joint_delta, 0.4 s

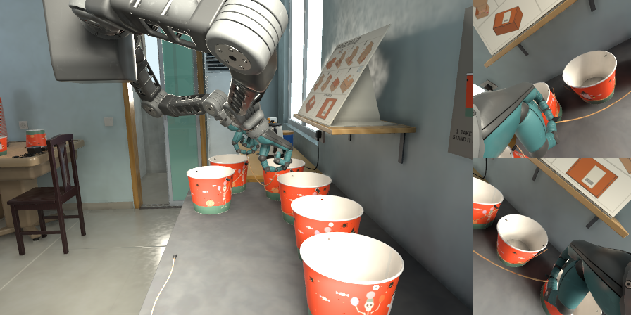R joints 69 49 -107 121 20 -69 94, 446 -140 209, 1 0 -100, 100 1 1, 0, tips 19 38 105, 19 55 107, 7 45 63, -10 43 56. L joints 21 43 -55 121 9 -76 63, 445 143 207, 0 0 -100, -100 0 0, 0, tips 18 -38 105, 19 -55 107, 7 -45 62, -10 -42 56. Torso joints 555. Base. Camera 101 -957 453, 26 94 -21, 96 -27 -2

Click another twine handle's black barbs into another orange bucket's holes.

R500501500500500501499500t502515493i504482484m500500500r500500500 L500499500500499500500500t502482489i504518487m500500501r500500500 B500500470
